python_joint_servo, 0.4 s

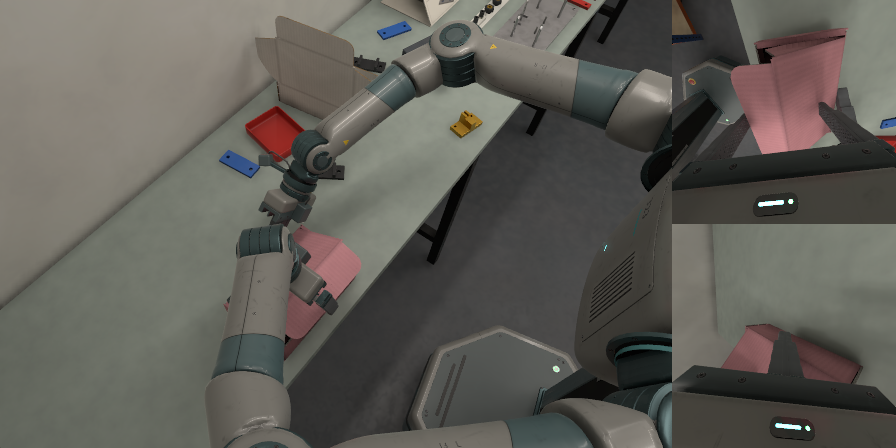R joints 80 19 -102 78 -77 32 61, 709 93 867, 17 68 -72, -16 -70 -69, 0. L joints 103 37 -116 105 106 -58 -43, 583 136 935, -5 -25 -97, 97 -22 1, 126. Torso joints 721. Base. Camera 369 466 1825, 21 -47 -86, -91 -42 1
right.servo_j([1.390, 0.330, -1.772, 1.363, -1.346, 0.557, 1.066])
right.gripper.move(0.000)
left.servo_j([1.794, 0.643, -2.030, 1.826, 1.849, -1.010, -0.755])
left.gripper.move(0.126)
torso.move(0.721)
base.move(0.000, 0.000, 0.000)

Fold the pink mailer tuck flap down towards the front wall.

right.servo_j([1.386, 0.328, -1.768, 1.363, -1.336, 0.566, 1.056])
left.servo_j([1.797, 0.685, -2.076, 1.944, 1.598, -0.859, -0.603])
left.gripper.move(0.122)
